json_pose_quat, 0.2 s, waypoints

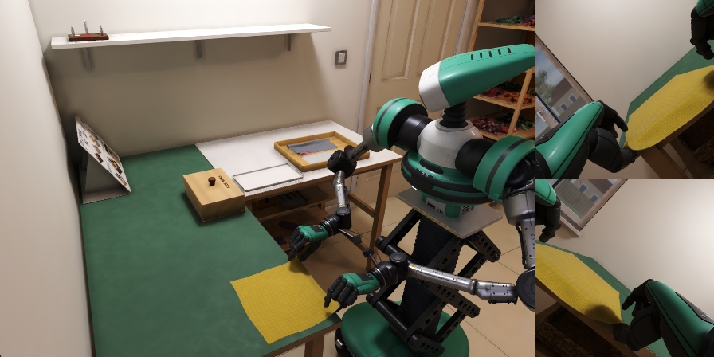R 513 -107 18, 66 1 -75, 74 10 66, 17, tips 15 24 124, 15 69 125, 6 44 74, -10 40 66, -21 39 59. L 518 109 16, 67 1 -74, -74 9 -66, 16, tips 15 -25 124, 15 -69 125, 6 -43 74, -10 -40 66, -21 -39 60. Base. Camera 1017 700 815, -40 -79 -47, -89 45 0
{"right": {"position": [0.513, -0.107, 0.018], "rotation": [0.260, 0.627, 0.694, 0.241], "gripper": 0.017, "thumb": [0.015, 0.024, 0.124], "index": [0.015, 0.069, 0.125], "middle": [0.006, 0.044, 0.074], "ring": [-0.010, 0.040, 0.066], "little": [-0.021, 0.039, 0.059]}, "left": {"position": [0.518, 0.109, 0.016], "rotation": [0.268, -0.630, 0.689, -0.237], "gripper": 0.016, "thumb": [0.015, -0.025, 0.124], "index": [0.015, -0.069, 0.125], "middle": [0.006, -0.043, 0.074], "ring": [-0.010, -0.040, 0.066], "little": [-0.021, -0.039, 0.060]}, "base": [0.000, 0.000, 0.000]}

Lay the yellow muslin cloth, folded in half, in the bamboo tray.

{"right": {"position": [0.511, -0.107, 0.016], "gripper": 0.014, "thumb": [0.015, 0.028, 0.124], "index": [0.015, 0.066, 0.125], "middle": [0.006, 0.044, 0.073], "ring": [-0.010, 0.040, 0.065]}, "left": {"position": [0.516, 0.108, 0.015], "gripper": 0.012, "thumb": [0.015, -0.029, 0.123], "index": [0.015, -0.064, 0.125], "ring": [-0.010, -0.040, 0.065], "little": [-0.021, -0.039, 0.059]}}
